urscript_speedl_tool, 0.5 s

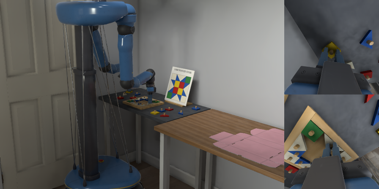R 61 773 2650, 0 100 0, 10 0 -99, 11. L -116 785 3074, 0 100 0, 18 0 -98, 26. Base. Camera 810, 0 26 97, 100 0 0

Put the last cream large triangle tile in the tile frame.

speedl(in_tool([0.000, 0.000, 0.001, 0.00, 0.00, 0.00]), a=5) # right
rq_move(185) # right
speedl(in_tool([0.000, 0.000, 0.000, 0.00, 0.00, 0.00]), a=5) # left
rq_move(247) # left
set_base([0.000, 0.000, 0.000])
